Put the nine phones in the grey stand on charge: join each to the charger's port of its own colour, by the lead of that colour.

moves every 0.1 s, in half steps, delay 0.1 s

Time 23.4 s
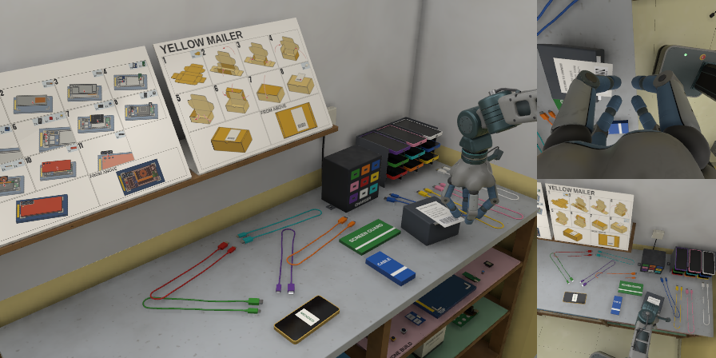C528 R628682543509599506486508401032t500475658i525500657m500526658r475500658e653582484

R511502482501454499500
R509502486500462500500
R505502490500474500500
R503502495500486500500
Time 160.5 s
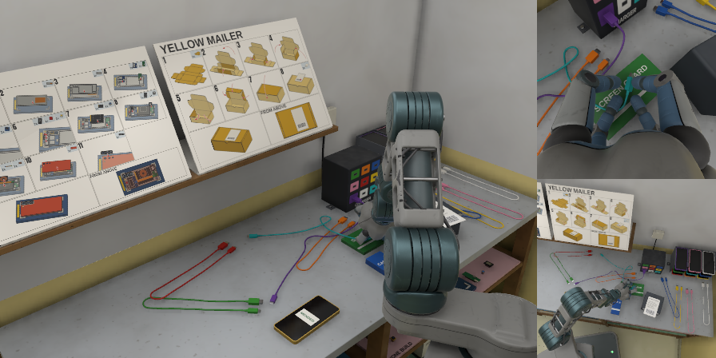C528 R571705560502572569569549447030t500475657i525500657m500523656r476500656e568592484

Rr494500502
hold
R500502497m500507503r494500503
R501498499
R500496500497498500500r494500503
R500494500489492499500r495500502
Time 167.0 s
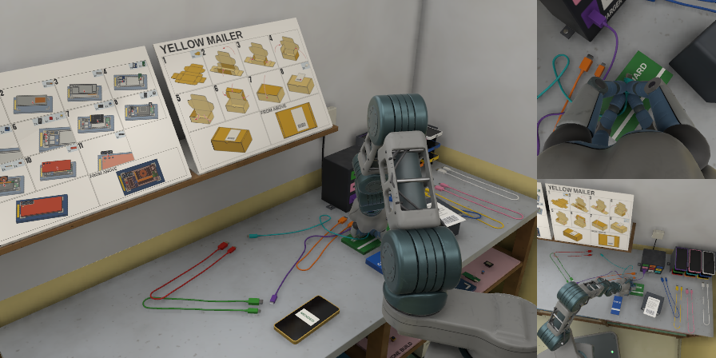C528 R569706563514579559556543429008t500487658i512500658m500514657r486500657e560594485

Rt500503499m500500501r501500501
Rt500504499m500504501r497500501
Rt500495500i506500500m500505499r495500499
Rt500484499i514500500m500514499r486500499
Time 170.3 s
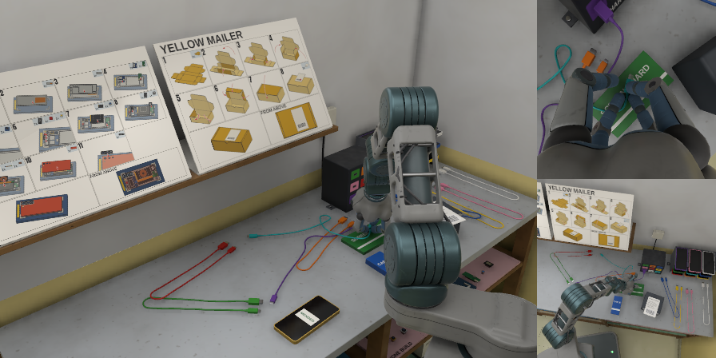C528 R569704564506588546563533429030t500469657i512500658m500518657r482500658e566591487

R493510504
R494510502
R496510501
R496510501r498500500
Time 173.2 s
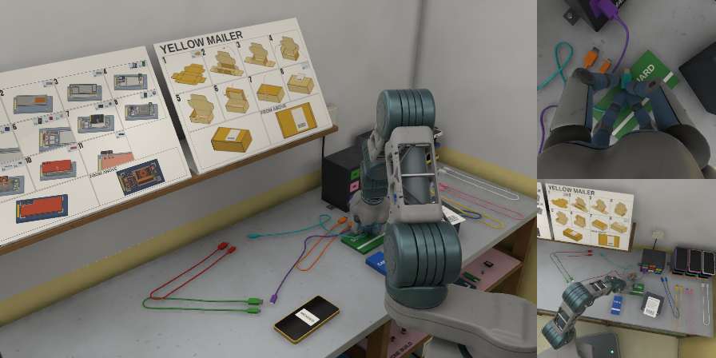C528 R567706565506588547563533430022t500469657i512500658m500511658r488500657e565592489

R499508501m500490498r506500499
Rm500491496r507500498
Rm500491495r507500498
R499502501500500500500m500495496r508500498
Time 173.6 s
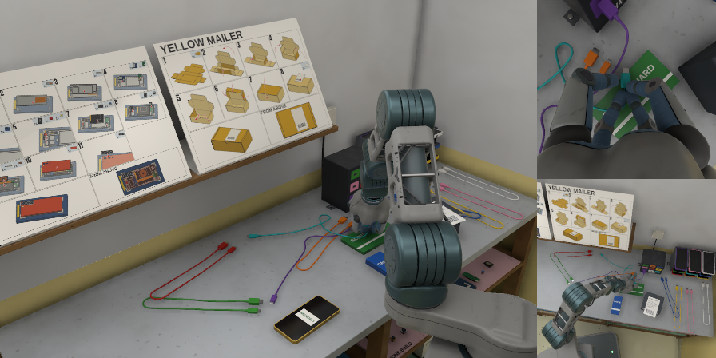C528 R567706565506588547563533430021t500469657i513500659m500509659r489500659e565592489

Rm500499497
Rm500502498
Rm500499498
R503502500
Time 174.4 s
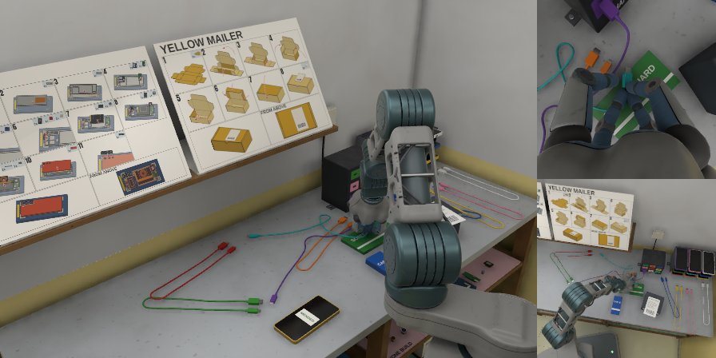C528 R567705565505588547563533430024t500469657i512500658m500512659r490500660e565592489

hold
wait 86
Rt500506500i510500500m500508499r495500498
R500500500t500505500i513500499m500516498r480500496
Rm500518497r478500495
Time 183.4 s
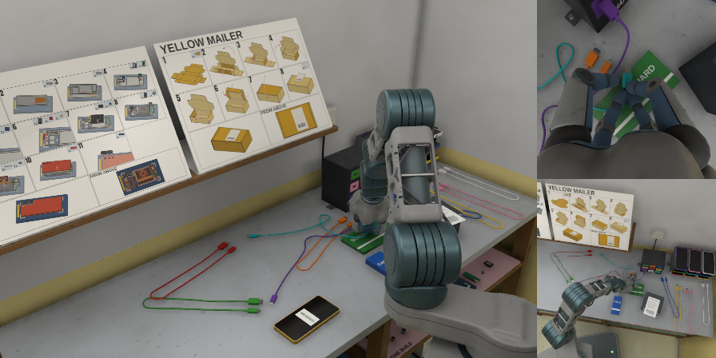C528 R567705565505588547563533430024t500470657i514500658m500513658r490500659e565592489

R500498500i507500500m500517498r480500496
R501498499m500513499r487500498
R501498499m500509501r492500500
R500496500m500505502r496500502
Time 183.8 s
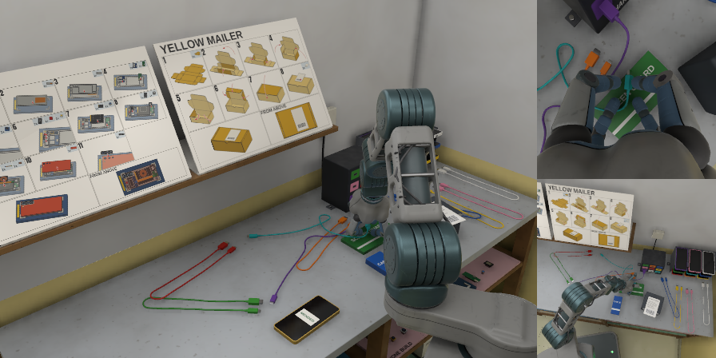C528 R567705565506588547563533430037t500474657i525500657m500531654r468500654e565592488

R500494500m500502503r500500503
R500492497507504499500m500500503r505500503
R500490494514508498500m500496502r508500502
R501486492519510497500m500493500r507500501
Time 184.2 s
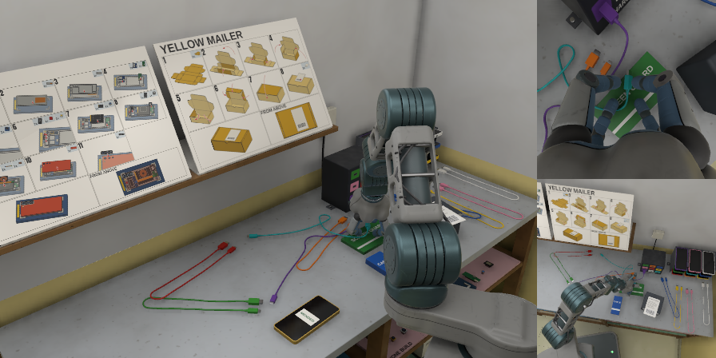C528 R567704565506587548562534430040t500474657i525500658m500534657r467500656e564591487

R502486490521510497500m500493500r505500500
R502488493519508497500
R500492494513506497500
R500496497509506498500
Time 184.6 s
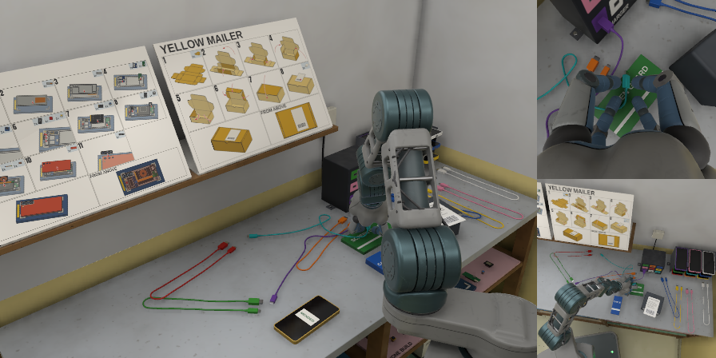C528 R568701563511580559558543431033t500474657i525500658m500527658r474500657e561591482

R501498499506504498500
hold
R500500500
hold
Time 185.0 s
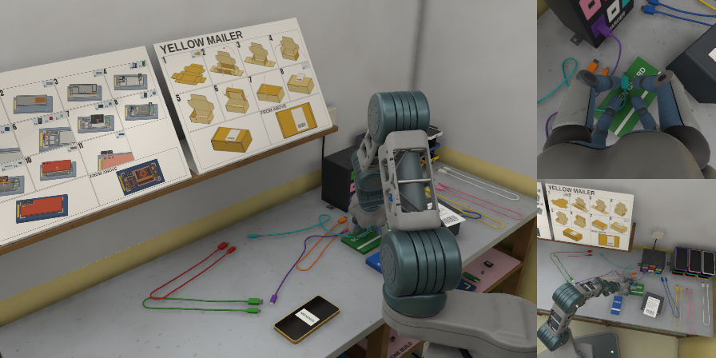C528 R568700563514577563557545431032t500474657i525500658m500526658r474500657e560591481

hold
R486492499500490500500
R470482500500478500500
R457478500501466501500
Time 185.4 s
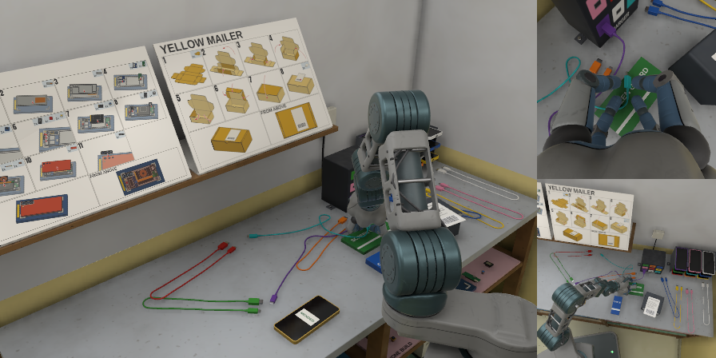C528 R566699563511577563561545434032t500474657i525500658m500526658r474500657e560590481

R448480498501456501500
R442486501501452501500
R436494500503450500500
R436500500503448500500
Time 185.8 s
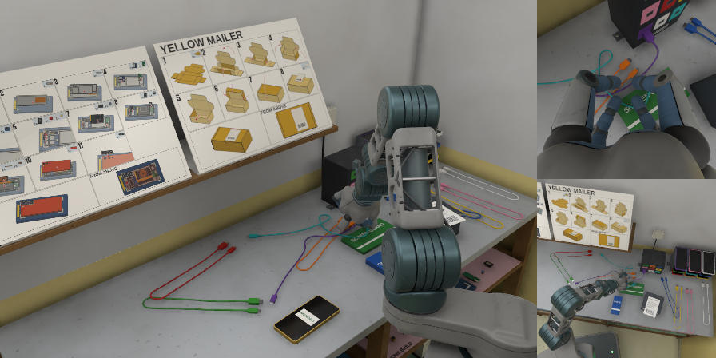C528 R554695563491576564578546457032t500474657i525500658m500526658r474500657e563587479

R436502500503448503500
R438500502503450503500
R438500502503450503500
R435500502501448504500
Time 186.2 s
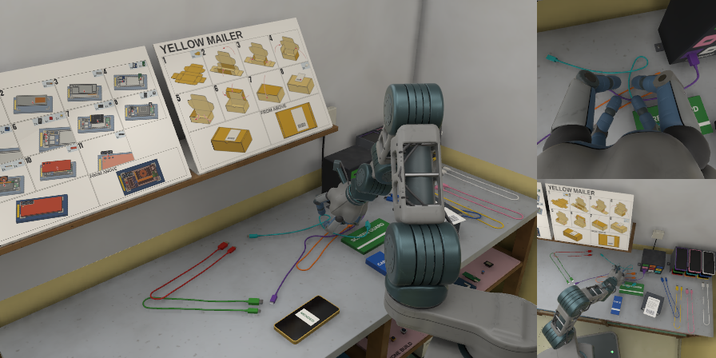C528 R540695563468575558588547489032t500474657i525500658m500526658r474500657e567588483

R436500503501448504500
R436500503503448503500
R435502502503448503500
R435502502501450504500
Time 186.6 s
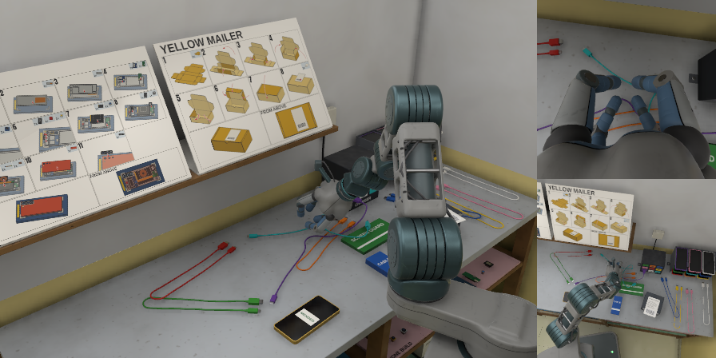C528 R523695563445573541583548527032t500474657i525500658m500526658r474500657e570593494

R438504502500450503500
R439510503500450503500
R442518504500454503500
R454518503500466503500
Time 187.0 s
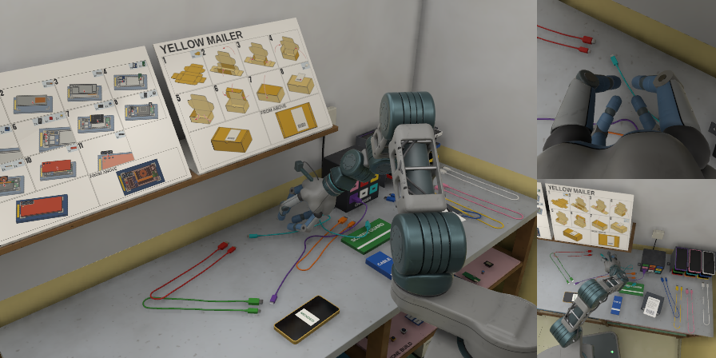C528 R511697563434572521570549552032t500474657i525500658m500526658r474500657e569599503

R469512501500476500500
R483506499500486500500
R493504501
R497502500500498500500
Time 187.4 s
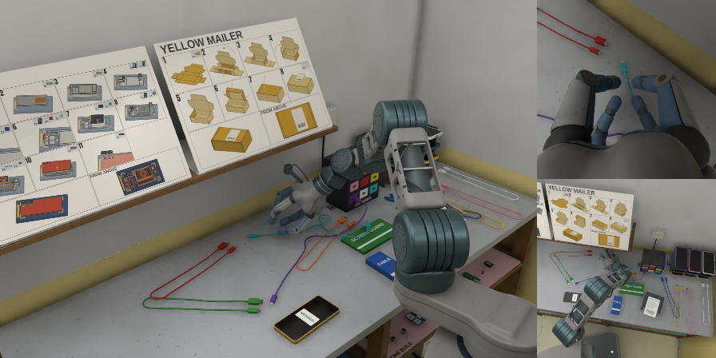C528 R505699563431572510561549562032t500474657i525500658m500526658r474500657e568605510

hold
hold
hold
R479508503t500504500i495500500m500494500r504500500
R460516506
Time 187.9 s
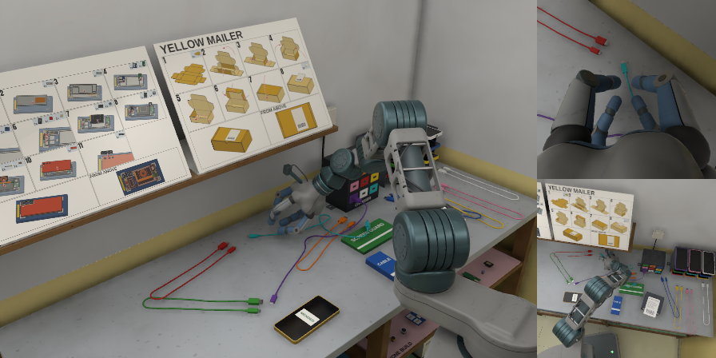C528 R505699563431572510561549562032t500474657i525500658m500526658r474500657e568606510

R469514504500498500500t500505500i495500500m500494500r504500500
R486508502t500505500i496500500m500496500r504500500
R478510506t500501500i499500499m500498499r501500500
R457520506t500508497i486500494m500486494r513500495
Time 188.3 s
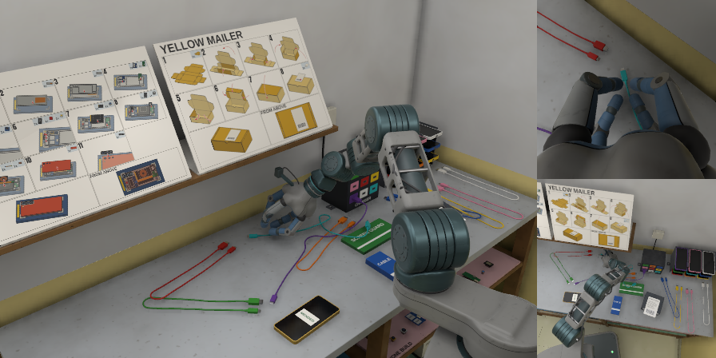C528 R499702564431572510560549563021t500480657i520500658m500520658r478500657e565609511

R460526503501498501500t500501500i499500500m500499500r502500500
R479524500t500507497i489500495m500489495r510500495
R490516501t500497502i505500503m500506503r497500503
R486510499m500505502r497500502
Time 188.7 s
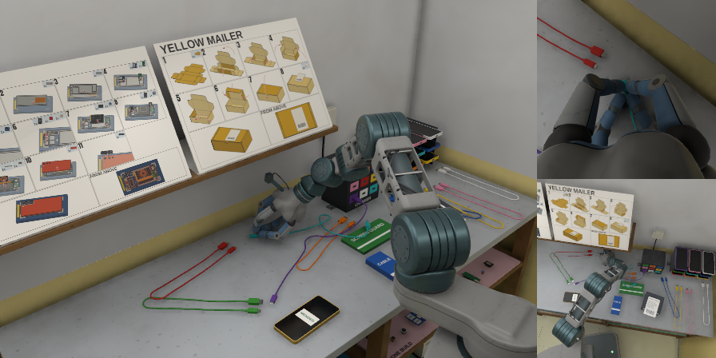C528 R492707564431572509559549564010t500484656i514500655m500513656r485500655e561614513

R487510498t500496502i506500503
R494510500
Rm500504501r497500501
R500510500r496500502
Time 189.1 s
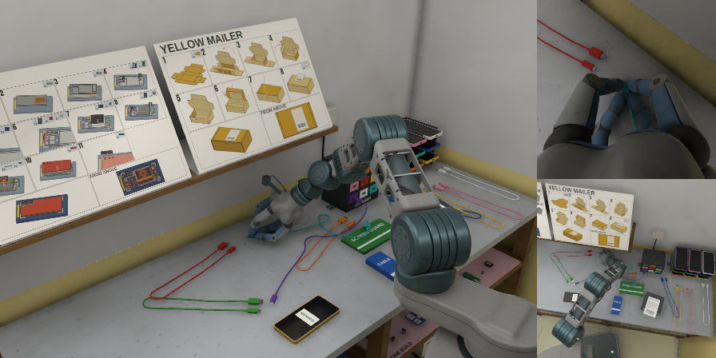C528 R490708564430571509559549564014t500482658i518500657m500515656r485500656e559616514

Rm500506502r495500503
Rm500506503r494500503
Rm500507503r493500503
Rm500508504r492500504
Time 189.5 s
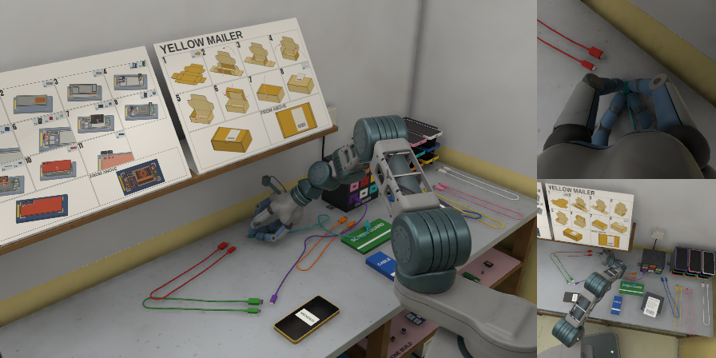C528 R490708564430571510559549564014t500482657i518500657m500515655r485500656e559616514

Rr491500504
R499510499m500509504
R499512499m500510504r490500504
Rm500511505r489500505
Rr488500505
Rm500512505
Rm500513505r487500505
Rr486500505
Rm500514506r486500506
Rt500492500i508500500m500491499r509500499
Rm500490499r510500499
hold
Rm501497500r502499500
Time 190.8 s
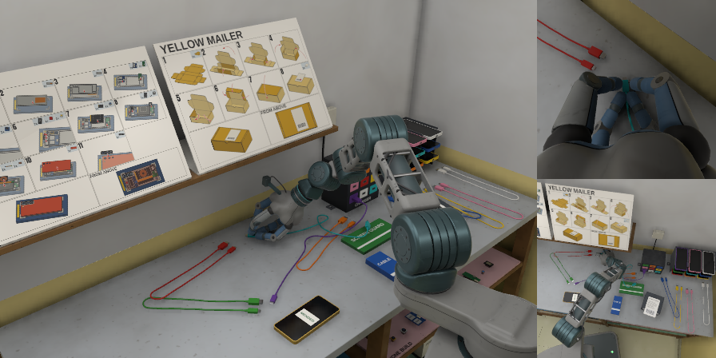C528 R490709564430571510559549564015t500476657i523500658m500510656r490500656e559616514

Rm501500501r501499501
Rm501501501r501499501
Rm502502501r501498501
Rm502503501r500498501
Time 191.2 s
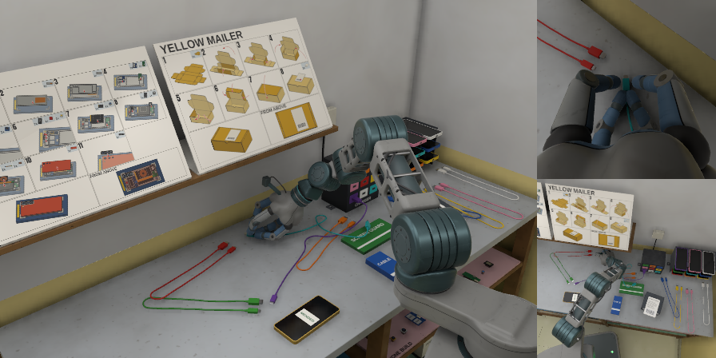C528 R490709564430571510559549564016t500474658i526500658m500509657r491500657e559616514

Rm502504502r498497502
Rm503503502r497497502
Rm503503503r495497503
Rm504503503r494496503
Rm504504503r494496503
R500508497m505505503r493495503
R512502492m506506504r493494504
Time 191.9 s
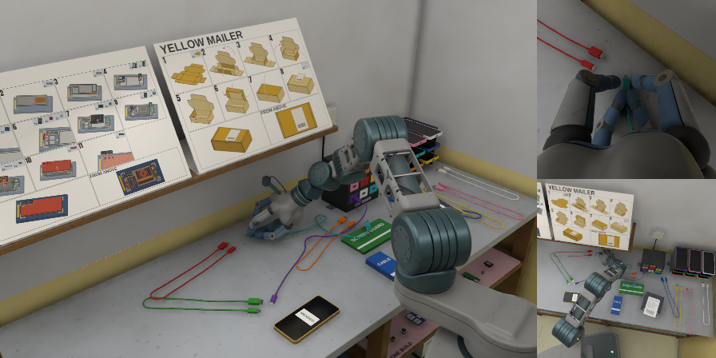C528 R490709564430571510559549564016t500474658i526500658m500509658r491500658e559616514

R525496483499498499500m506507504r493494504
R541490471499494499500m507507504r494493504
R549486462499492499500m507505503r495493503
R551484455499492499500m500487495r513500495
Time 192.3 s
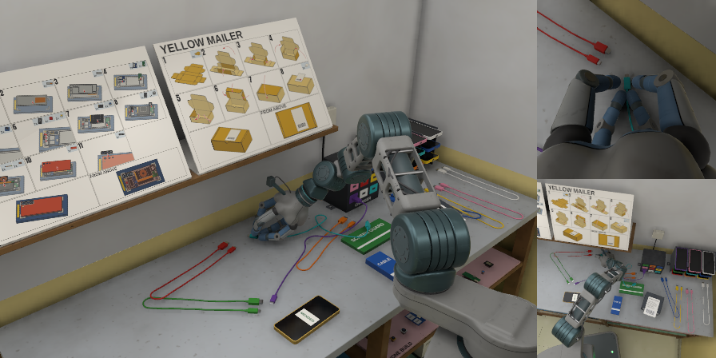C528 R495707561430571508558549565021t500474658i526500658m500513661r487500661e562612512

R551484446497488497500
R552486444499484496500
R535490464
R512496487
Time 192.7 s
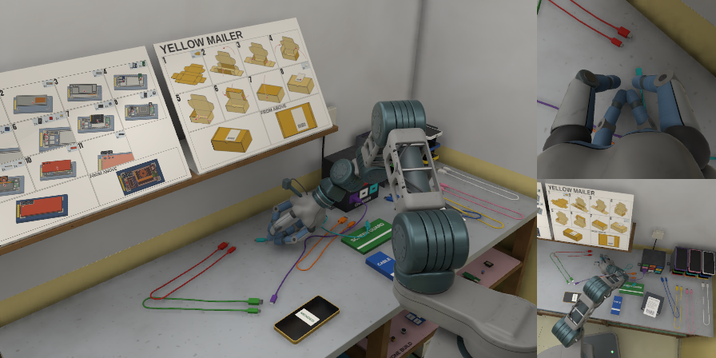C528 R507704549431573502553548570017t500474658i526500658m500510661r490500660e569603508

hold
hold
hold
hold
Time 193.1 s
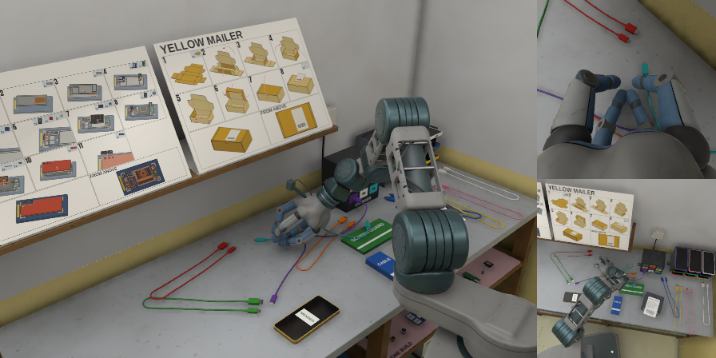C528 R507704549432573501553548570017t500474658i526500658m500510661r490500660e569603508

hold
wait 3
R493496519501498501500t500501500m500506497r494500497
R488492535501496501500m500516497r484500497
R493494528
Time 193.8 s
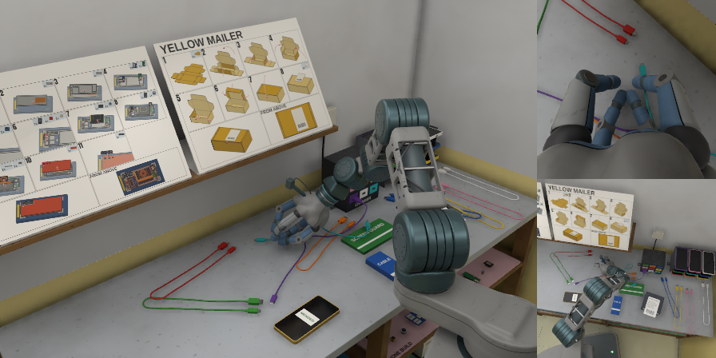C528 R506703551431573501552548571019t500474657i526500658m500512659r488500659e569604509

R495498512500498500500
R495496518499498501500
R491494532499496501500
R492494531501496501500
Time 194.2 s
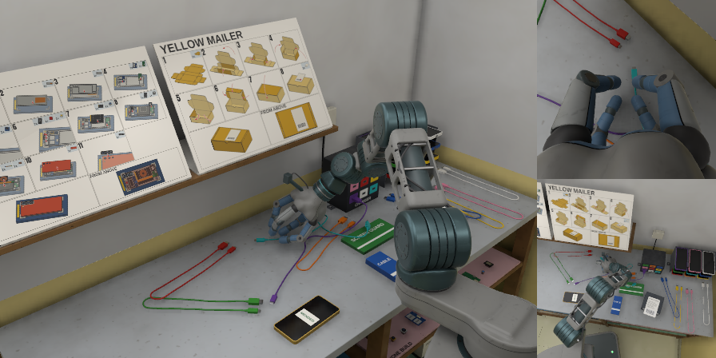C528 R505702556431572499550549571032t500474657i526500658m500525658r475500657e569607512

R493496517501498501500
R497498505
hold
hold
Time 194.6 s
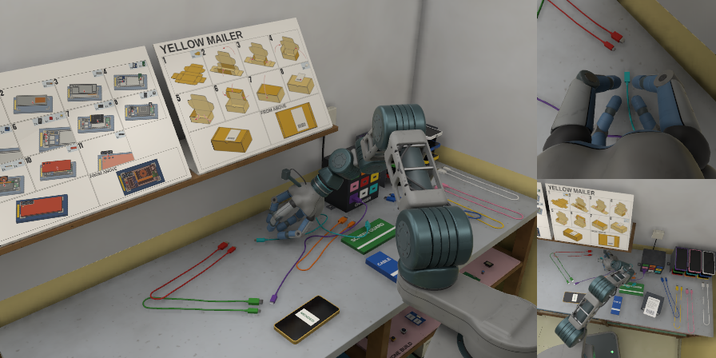C528 R504701559431572498549549572032t500475657i526500658m500526658r474500657e569609514

hold
R482512500t500505500i495500500m500495500r505500500
R466522501
R470518500t500505500i495500500m500495500r505500500
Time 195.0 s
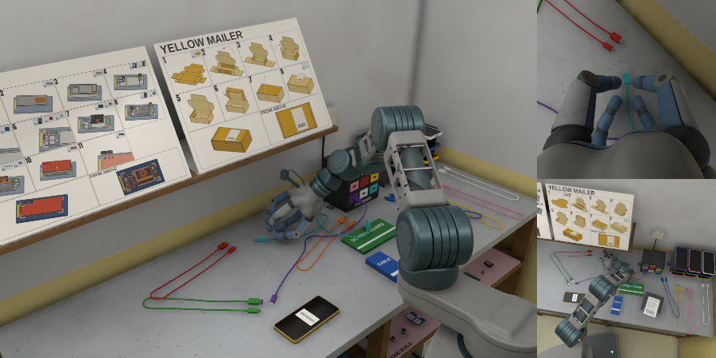C528 R501703559430572498549549572028t500477658i524500658m500524658r476500658e568610515

R489506499t500505500i495500500m500495500r505500500
Rt500504498i494500497m500494497r506500497
R500502500t500515492i477500488m500477488r523500488
R494512500t500505497i492500496m500491496r508500496
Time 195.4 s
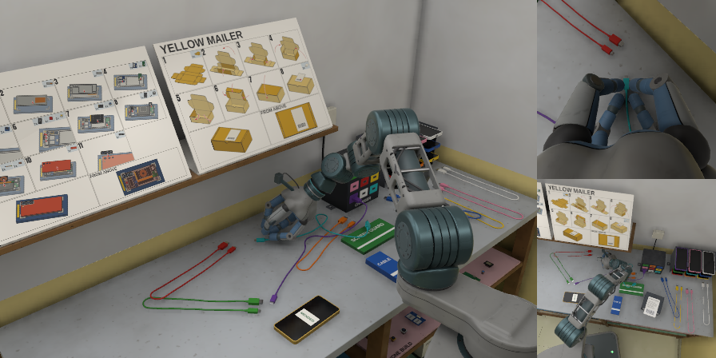C528 R499705559431572498549549572015t500483656i518500656m500517656r483500656e566612515

R489520499t500512494i481500490m500481490r518500490
R484518500t500512493i481500487m500480487r519500487
R484512500t500507497i488500494m500488493r512500494
R490512498t500493504i507500504m500506503r493500504
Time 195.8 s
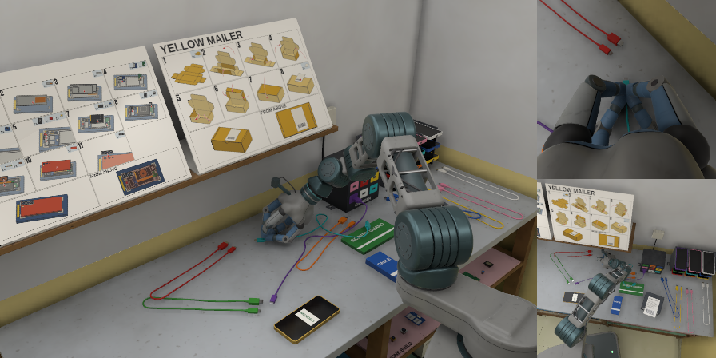C528 R496708559431572498549549572001t500489653i510500653m500510653r490500653e564615516

R494512500t500494503i505500503m500504502r495500503
Rt500493503i508500503m500508503r491500504
R497506500t500497501i505500502m500507503r493500503
Rt500499501m500507504r492500504
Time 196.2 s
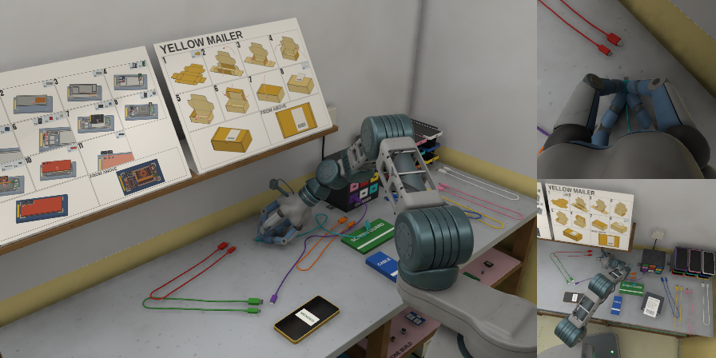C528 R496709559430572498549549572010t500483657i516500656m500512654r488500654e564616516

Ri501500501m500508505r492500505
Rr492500505
Ri499500500m500509505r491500505
Ri499500500m500510505r490500505
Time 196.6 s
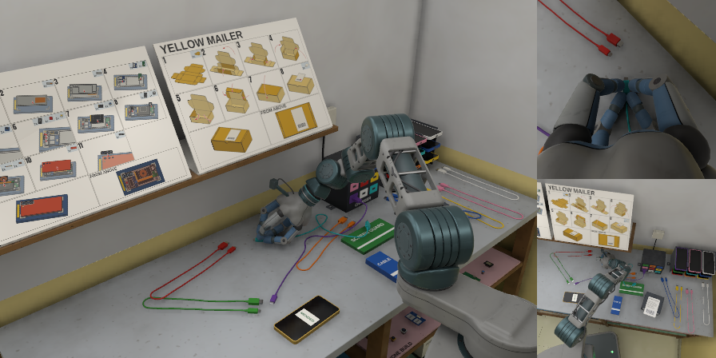C528 R496709559430572498549549572011t500482657i518500657m500513655r487500655e564616516

Rt500491500i509500500m500488496r512500496
Rm500487495
Ri508500500m500488496
Rm500493498r507500498
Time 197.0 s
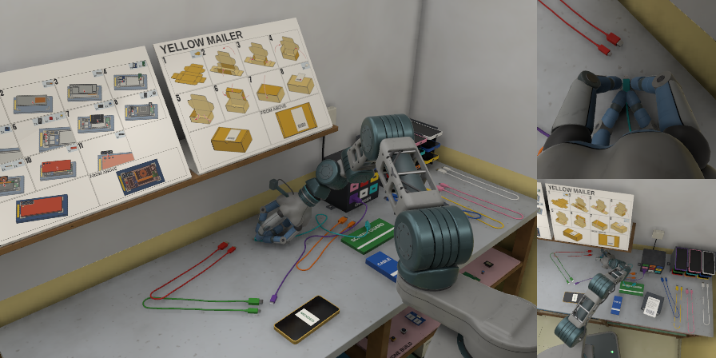C528 R496709559430572498549549572015t500475657i524500657m500509655r491500655e564616516

Rr506500498
Rm500494497
Rm501495497r505499498
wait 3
R497504500
R499500499
R499498499
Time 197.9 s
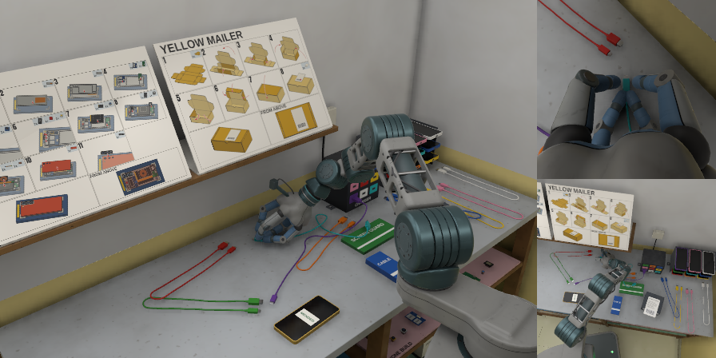C528 R496709559431572498549549572016t500473657i526500657m500509656r491500656e564616516

R499494499m500493497r506500497
R500492500r507500497
R500494500r508500497
hold
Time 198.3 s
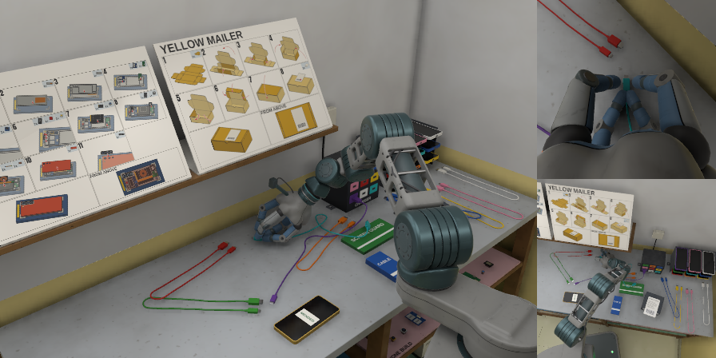C528 R495708559431572498549549572016t500473657i526500657m500508656r492500656e563615516

Rm500493496
Rm500492496
hold
hold
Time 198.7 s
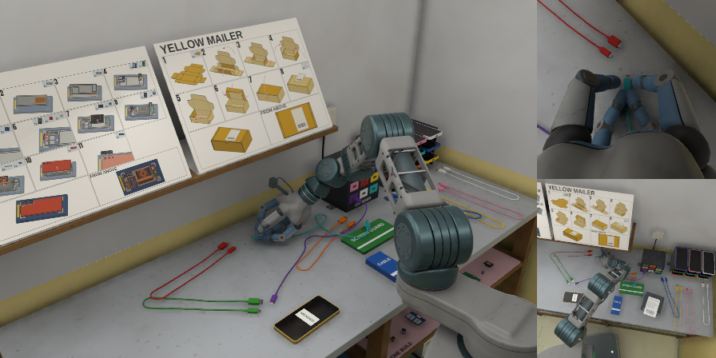C528 R495708559431572498549549572016t500473657i526500657m500509656r492500657e563615516

R502494485500496500500
R505490469500492500500
R511486455500490500500
R517486450500490500500
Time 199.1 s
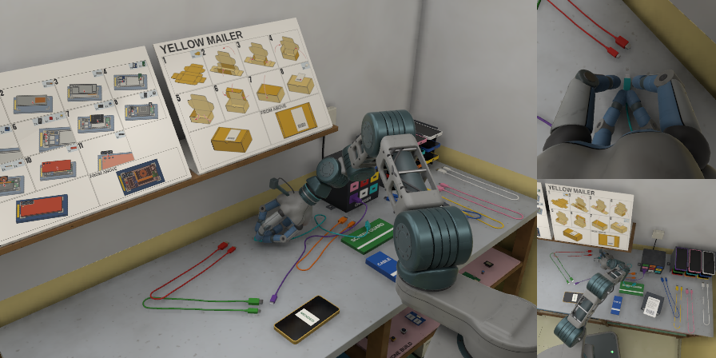C528 R496706555431572496546549574016t500473657i526500657m500509657r492500657e564613515

R518490454499490499500
R510496475
hold
R500500500
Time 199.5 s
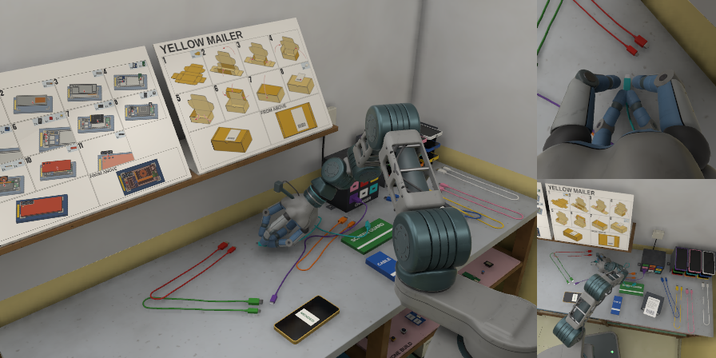C528 R499705548431572492543549576016t500473657i526500657m500509657r492500657e565608512

hold
hold
hold
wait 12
R510496481500496500500
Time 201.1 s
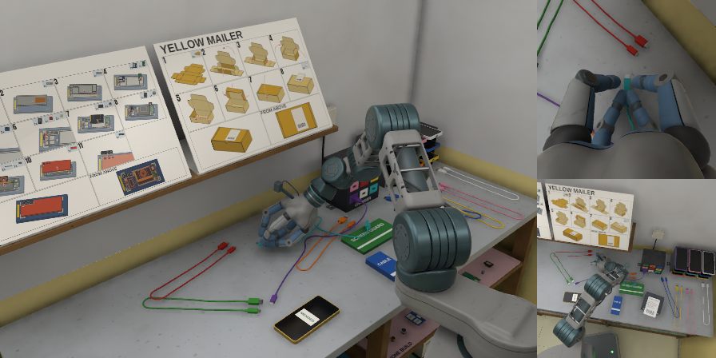C528 R499705547431572492543549576016t500473657i526500657m500509657r492500657e565608512

R519492462501490499500
R529484445502484496500
R535480440500478494500
R533476447501470492500
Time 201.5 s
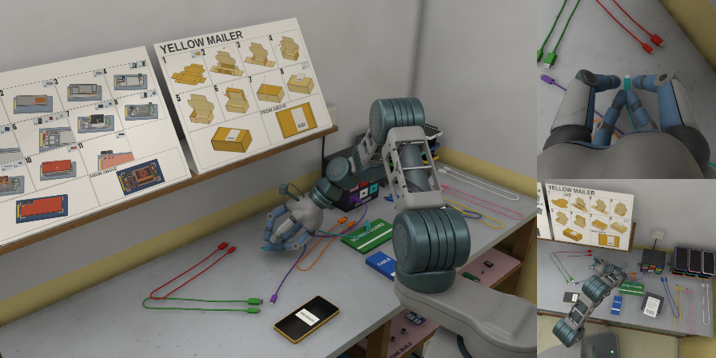C528 R503702539434574487537547580016t500473657i526500657m500509657r492500657e566604509

R531472457502466490500
R528472462504464489500
R528472462504464489500
R528470462504464489500
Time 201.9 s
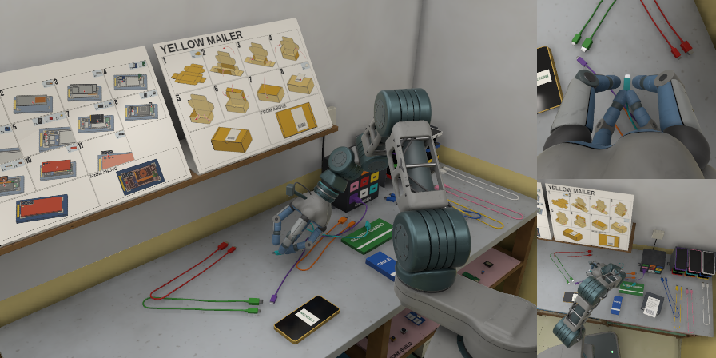C528 R510697529444578474520543588016t500473657i526500657m500509657r492500657e567597504

R526472463505464488500
R526474466506462489500
R522474467506462492500
R520474471506464492500
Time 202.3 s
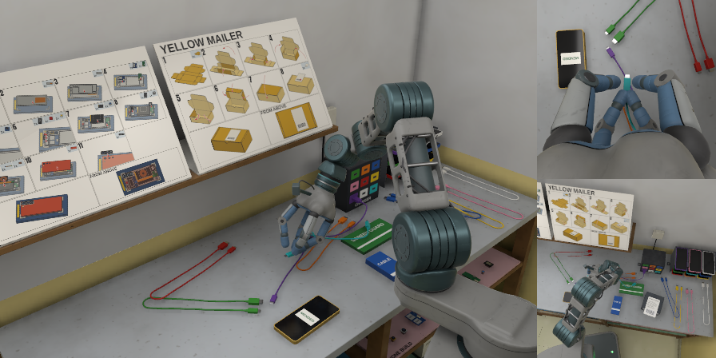C528 R516691521458584465498538592016t500473657i526500657m500509657r492500657e566592499

R518476476506464492500
R514478480506464492500
R513480481506464495500
R511480482507464496500
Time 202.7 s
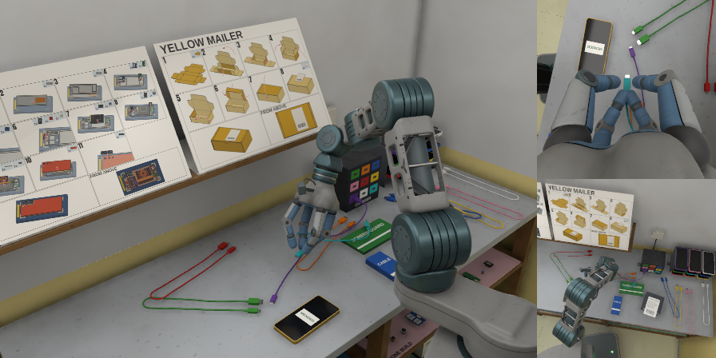C528 R520686516472587460476534591016t500473657i526500657m500509657r492500657e564589494

R511480482507464496500
R510478481509464495500
R511480479509464495500
R513480481507464496500
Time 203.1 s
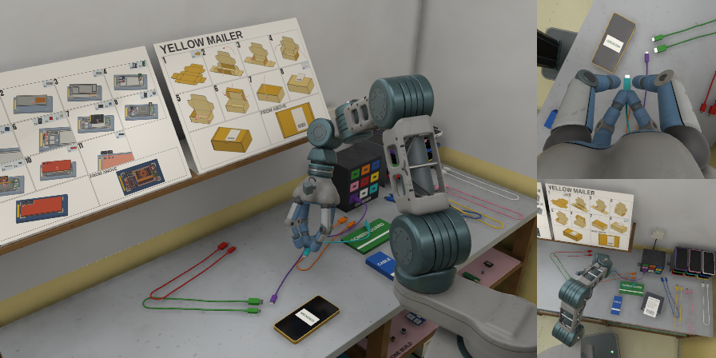C528 R523682512486590460453530583016t500473657i526500657m500509657r492500657e562586489

R513480481509464498500
R513480481509464498500
R511478479509464498500
R513478481507464499500
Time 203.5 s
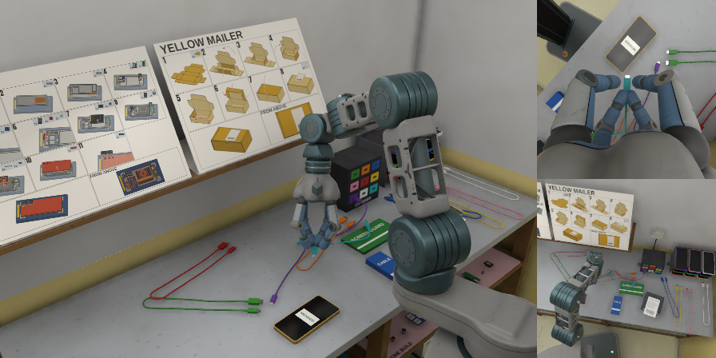C528 R526678508498593463433526570016t500473657i526500657m500509657r492500657e561582481

R514480482508464501500
R513480481508464501500
R513480481508464501500
R513480481508464501500
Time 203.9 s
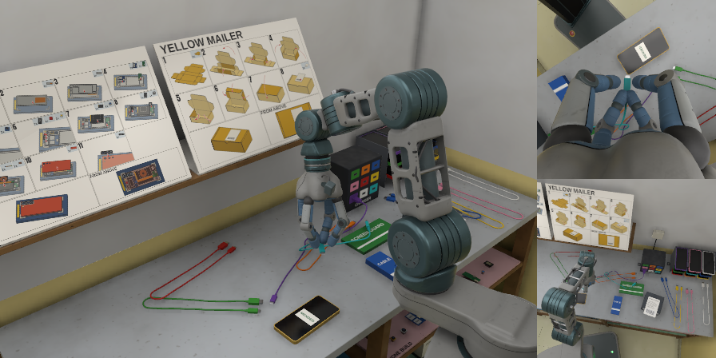C528 R529673504506595470417522551016t500473657i526500657m500509657r492500657e562579473

R514482482507464502500
R515484484504464502500
R515486484503464500500
R516488485503464500500
